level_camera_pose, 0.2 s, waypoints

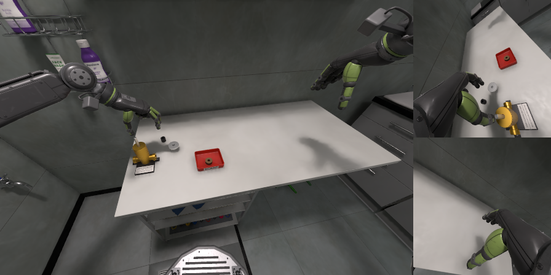R 354 188 378, 0 100 0, -2 0 100, 96, tips 15 -12 123, 21 106 124, 4 106 125, -13 107 122, -28 104 102. L -228 328 392, -1 100 0, -88 -1 -47, 76, tips 16 -1 124, 23 -92 126, 6 -92 125, -10 -41 65, -22 -40 59. Camera 494, 0 69 72, 100 0 0
R589547344500600500498500600096t500500500i500500500m500500500r500500500l500500500 L443582348499600500412499453076t500500500i500500500m500500500r500500500l500500500

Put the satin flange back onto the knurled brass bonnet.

L449586352499600500428500431076m500499500r500501501l500500501
